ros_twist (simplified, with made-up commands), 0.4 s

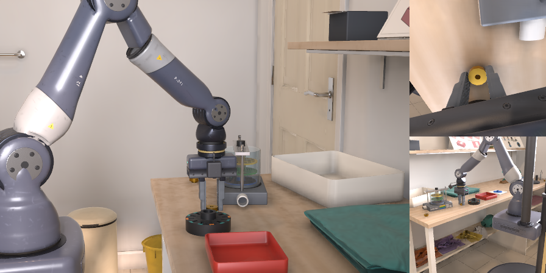R 475 107 19, 0 0 -100, 100 -9 0, 28. Camera 162 -1097 391, 24 96 -16, 97 -24 0

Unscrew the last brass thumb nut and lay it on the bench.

twist: {linear: {x: 0.000, y: -0.001, z: -0.007}, angular: {x: 0.00, y: 0.00, z: -0.01}}
gripper: {position: 0.019}
